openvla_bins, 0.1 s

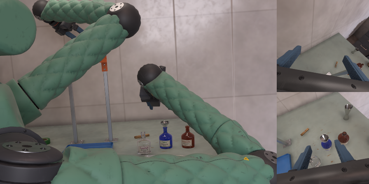R 85 55 1326, 22 51 83, 97 -1 -25, 60. L -270 -257 1589, 66 45 60, 65 7 -76, 110. Camera 465, -7 -98 -16

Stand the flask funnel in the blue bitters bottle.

done
